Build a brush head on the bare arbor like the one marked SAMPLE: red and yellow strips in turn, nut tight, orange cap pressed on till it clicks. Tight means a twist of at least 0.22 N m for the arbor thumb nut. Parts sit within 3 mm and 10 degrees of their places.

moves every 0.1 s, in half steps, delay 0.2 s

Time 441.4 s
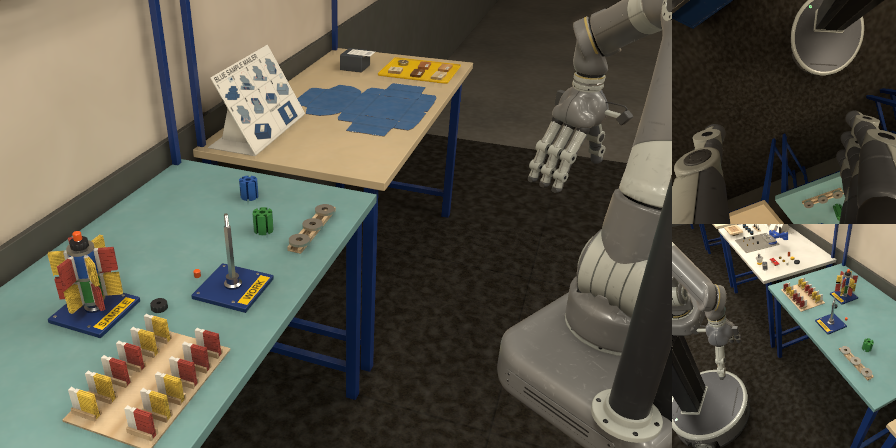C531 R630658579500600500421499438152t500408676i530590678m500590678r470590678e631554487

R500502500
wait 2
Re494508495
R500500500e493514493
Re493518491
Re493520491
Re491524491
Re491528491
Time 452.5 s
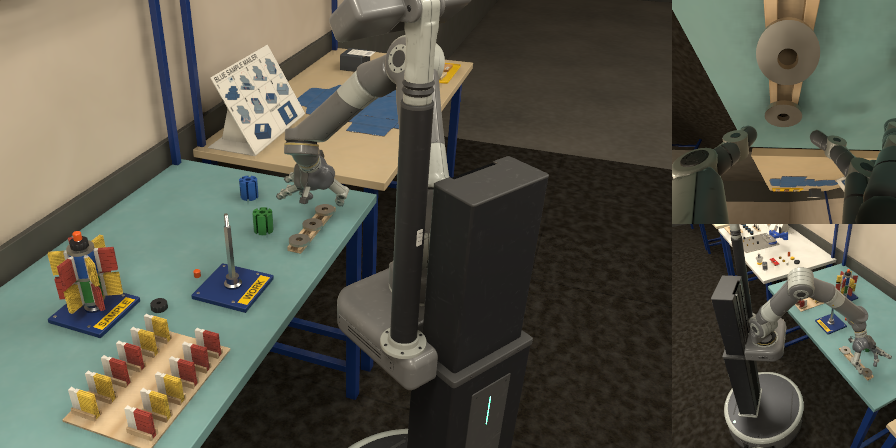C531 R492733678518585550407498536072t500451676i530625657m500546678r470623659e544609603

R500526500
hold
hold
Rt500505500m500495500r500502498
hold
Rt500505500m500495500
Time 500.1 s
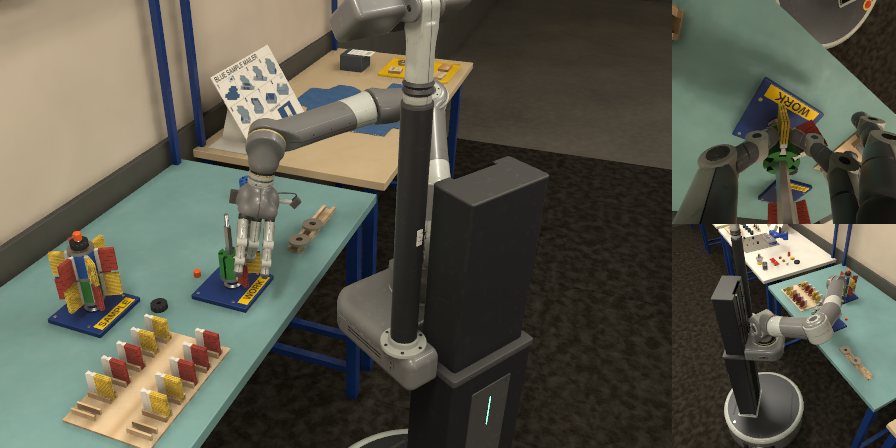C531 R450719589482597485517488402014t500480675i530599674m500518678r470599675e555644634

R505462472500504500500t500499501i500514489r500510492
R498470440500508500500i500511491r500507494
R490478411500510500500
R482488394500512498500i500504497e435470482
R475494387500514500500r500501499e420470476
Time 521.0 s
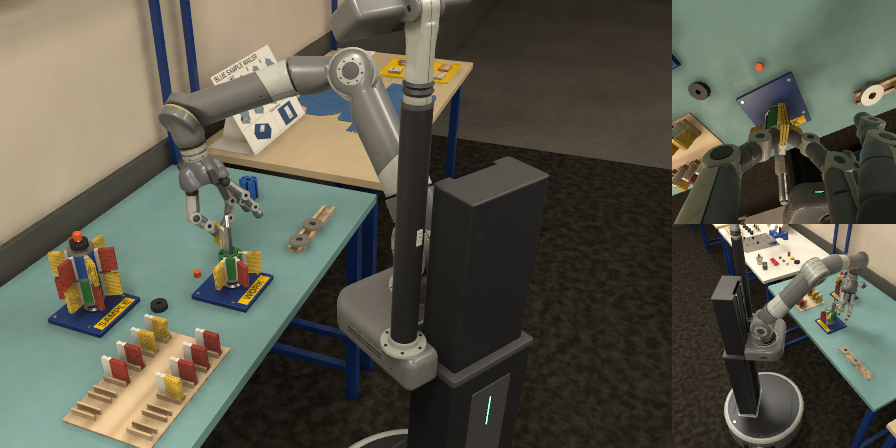C531 R431705596521597491575490565003t500484675i530599675m500511677r470594677e512614597

R500512500
R500512500
R502512500
R502512500
R500512500
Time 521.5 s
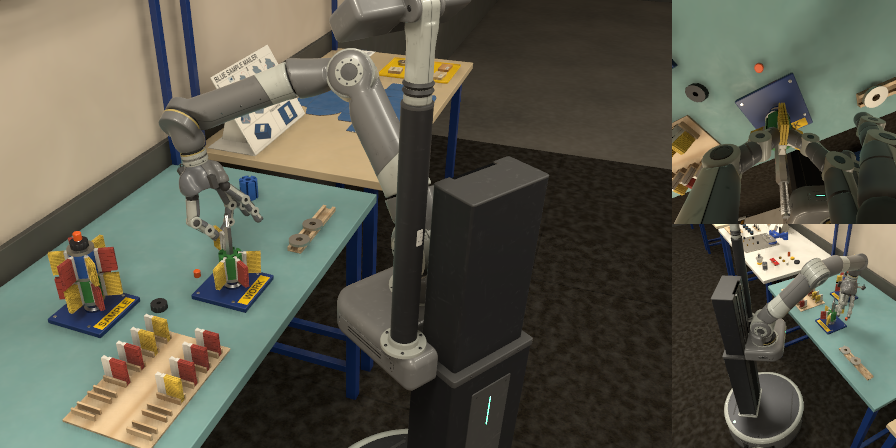C531 R431708596521597491575490565003t500484675i530599675m500511677r470594677e512615597

R500512500
R500512500e501504508
R502512500e501506508
R502512500
R500512498
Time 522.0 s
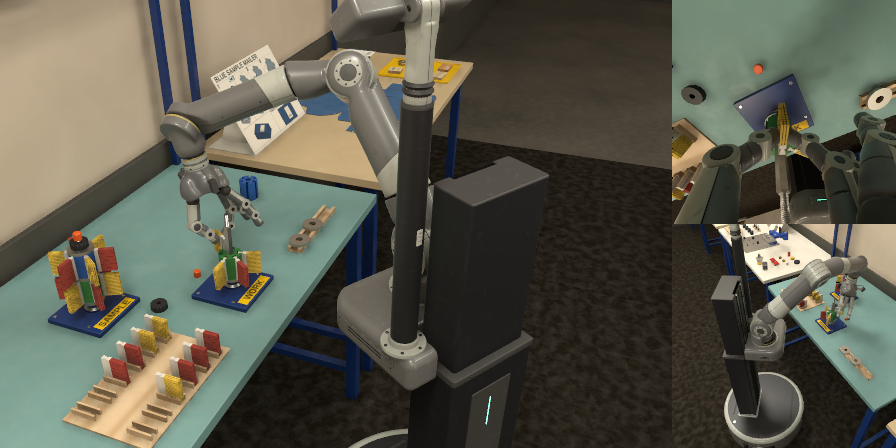C531 R431711596521597491575490565003t500484675i530599675m500511677r470594677e511616599

R500512498
R500512500
R500512500
R502512500
R502512500
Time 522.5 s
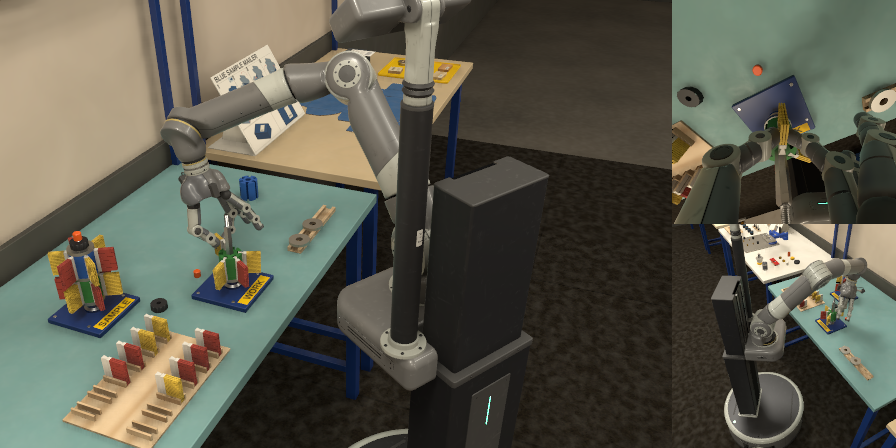C531 R431714596521597491575490565003t500484675i530599675m500511677r470594677e511617600

R502512498
R500512498
R500512498
R502514500
R502514500500502500500
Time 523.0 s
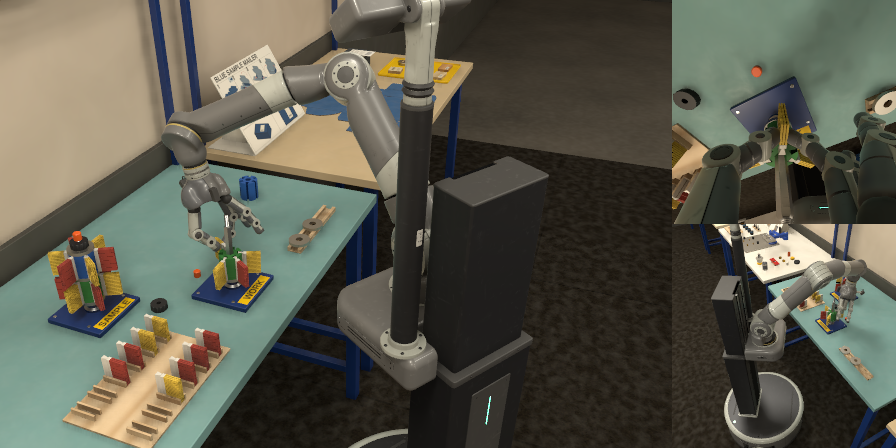C531 R431717596521597491575490565003t500484675i530599675m500511677r470594677e510618600

R502512500
R500510500
hold
hold
hold
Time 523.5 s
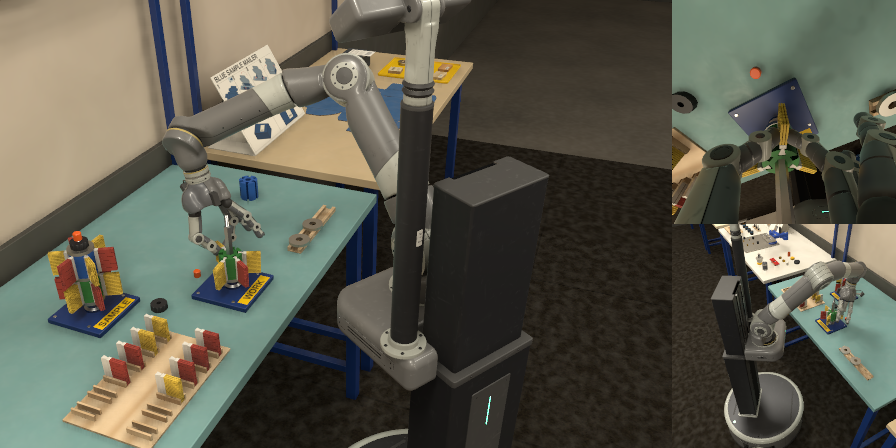C531 R431719596521597491576490564003t500484675i530599675m500511677r470594677e509619601

Rt500510496m500484493
R502504498t500501500m500499500
Rt500499500m500501500
Rt500497500m500502500
Rt500496500m500503500
R500498502t500493500i500507496m500507500r500509496
R498482504i500514491m500507500r500517491
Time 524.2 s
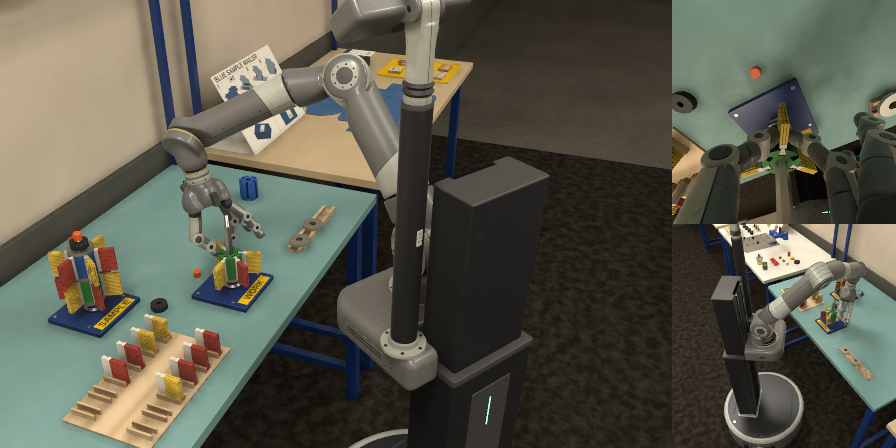C531 R431720596521597491576490564009t500482676i530599675m500514678r470594677e509619601

R496468504500498500500t500497500i500519487m500505500r500523486
R492464495500488500500r500519487
R487468485500476500500i500512491e495496489
R483470468500460500500i500508494r500507494e485498487
R480474458500448498500r500504496e480496480
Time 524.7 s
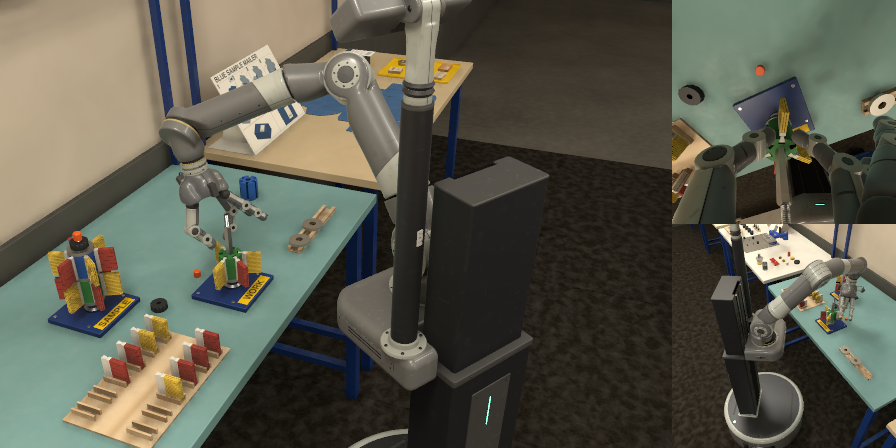C531 R430713595522597492571490569021t500477676i530618663m500521678r470619662e510617599

R479478450500442498500r500503497e476496474
R479484446500438500500i500501499r500503497e478496474
R481486446500438500500i500502498r500505496e482496474
R485488444500438500500e484496474
R485494442500438500500r500503497e486496477
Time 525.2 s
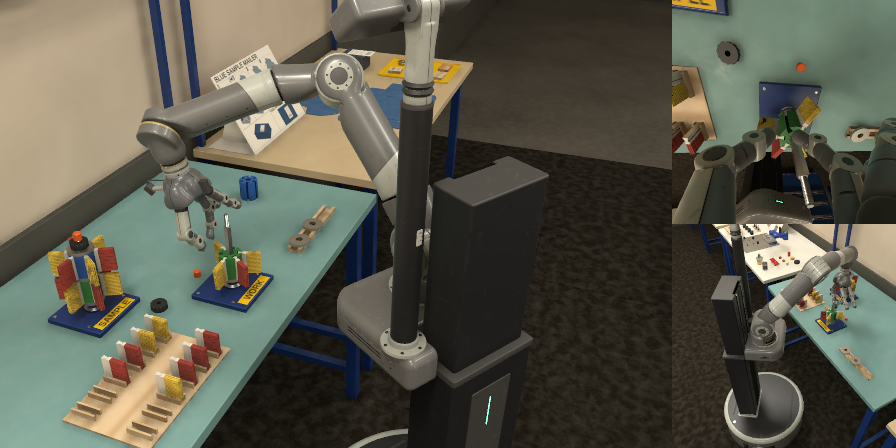C531 R424706583523597504526490596021t500477676i530623659m500521678r470621660e505617594

R488500441500440500500e486496477
R488504439500440500500i500503497e488496479
R490506437500440500500e488496479
R490508437500440500500e490498481
R490510437500438500500e490500483
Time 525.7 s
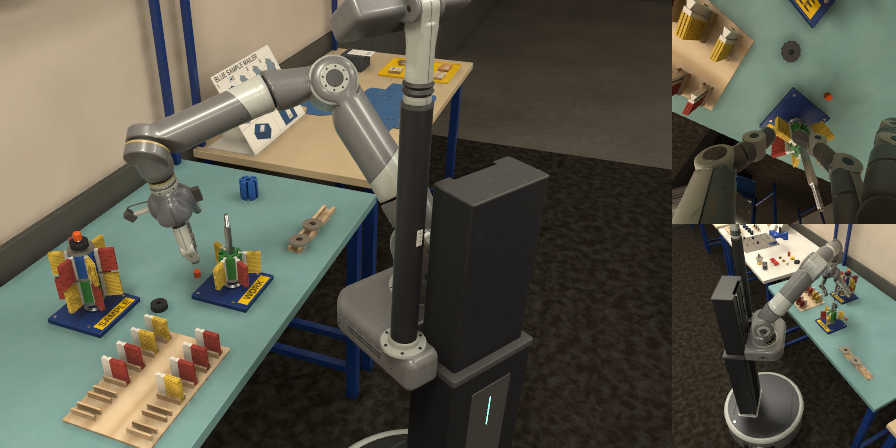C531 R421705567517597516467490594021t500477676i530623659m500521678r470625656e500616587

R488510437500438500500e489500485
R484508438500440502500e487500485
R482504440500440502500e487502485
R479502442500440500500e487504485
R475500443500440500500e485506487
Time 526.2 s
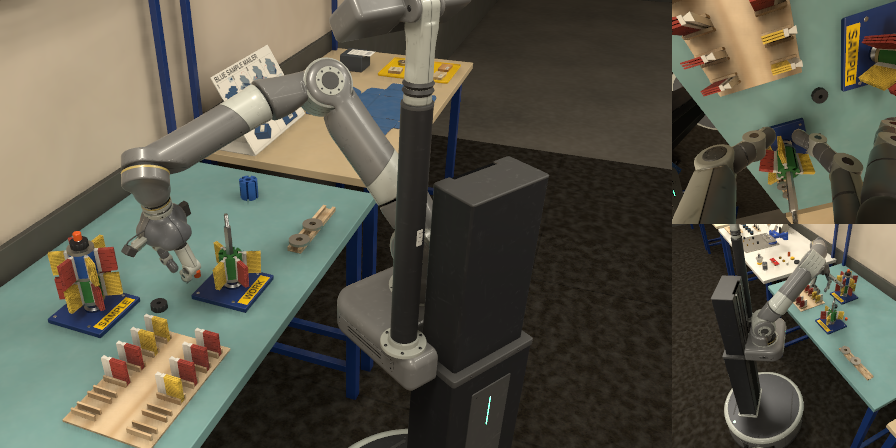C531 R416706549505597523420490559021t500477676i530622659m500521678r470625656e496616582

R471496443498440500500e485506489
R471496447498438500500e485508491
R469496449500438502500e485510493
R467498449500440502500e482512494
R469500449500440500500e480514494
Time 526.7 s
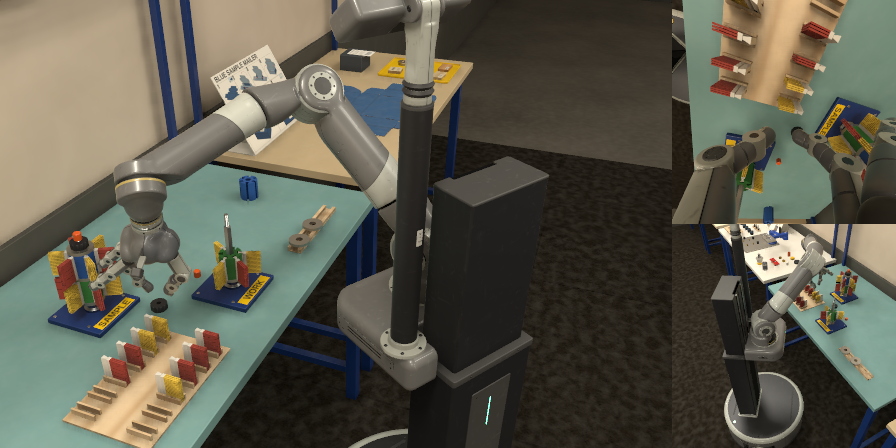C531 R409706534491597521400491503021t500477676i530622659m500521678r470625656e491618579

R466504453500440502500
R468508453498438502500
R470516453498438500500
R470524455498440500500
R472532455500440502500e469534507
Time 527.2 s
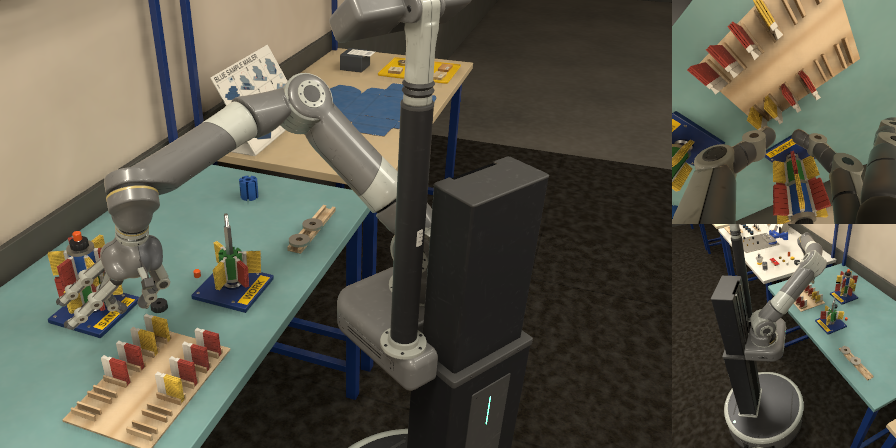C531 R398707518480597511420490441021t500477676i530622659m500521678r470625656e484624577

R474538455500440502500
R476546460498446502500
R481554468498454502500
R490550483498472502500
R499540494
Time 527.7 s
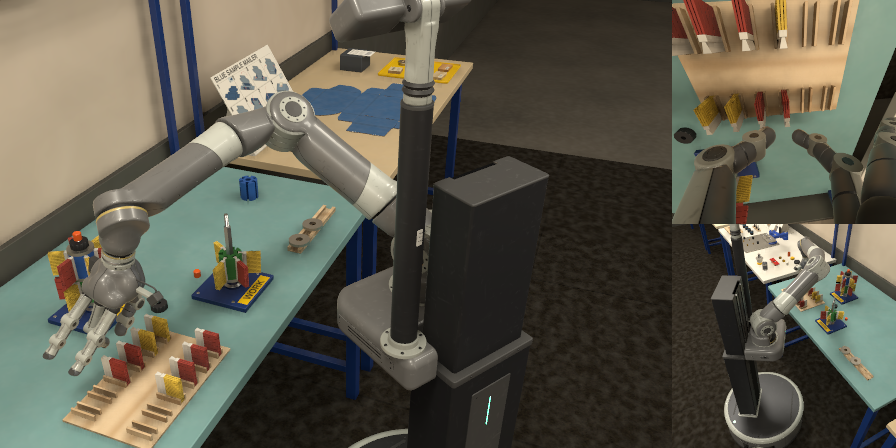C531 R392716507477597500458490410021t500477676i530622659m500521678r470625656e477632577

R502522498500500500500
R500508500500500500500
hold
hold
R504516500e497508506
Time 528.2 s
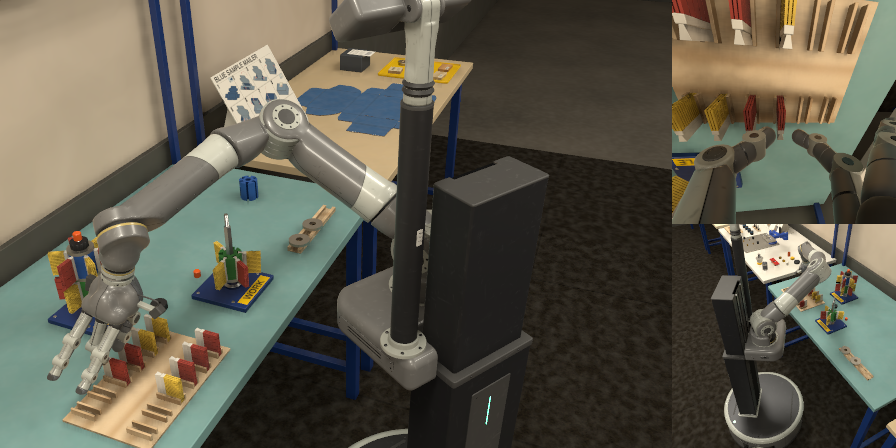C531 R391723505477597497466489407021t500477676i530622659m500521678r470625656e473637578

R504530498e493514507
R502532498
R502528500
R502518500
hold
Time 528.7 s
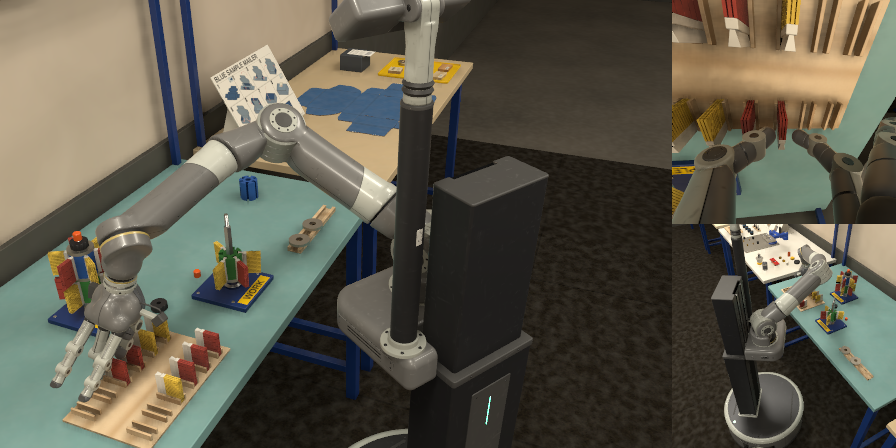C531 R391729505477597497465489407021t500477676i530622659m500521678r470625656e472639578

hold
hold
hold
Rt500505500i500502498m500495500
hold
Rt500505500m500495500
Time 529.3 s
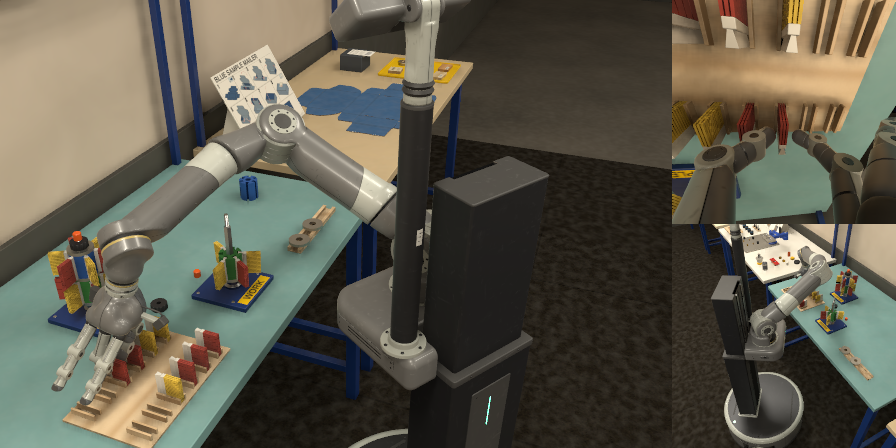C531 R391730505477597497466489407021t500477676i530622659m500521678r470625656e472640579

Rt500505500m500495500
Rt500505500m500495500
Rt500505500m500495500
Rt500503499m500495498r500499501
Rt500510495i500500499m500483492r500494505
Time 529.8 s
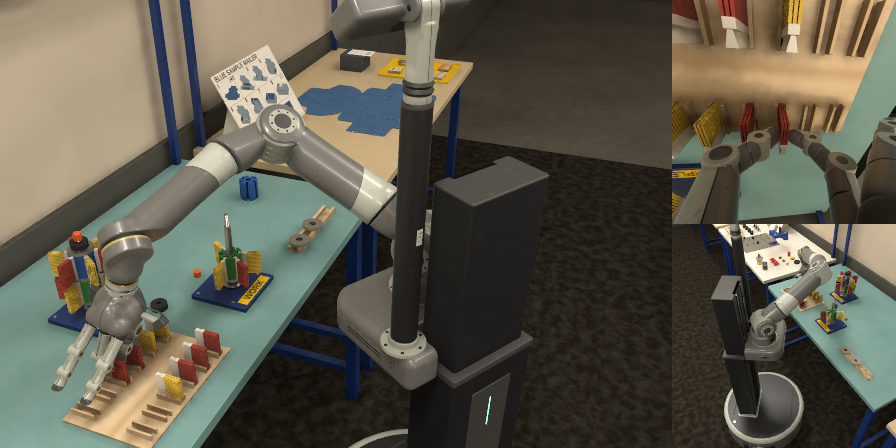C531 R391730505477597497466489407007t500483676i530621660m500514679r470625656e472640579

Rt500517491i500496503m500472485r500493506
Rt500519490i500493505m500470483r500493506
R500494500t500519491i500494504m500470484r500492506
R500478500i500497502r500492506
R500464502500504500500i500499500r500492506
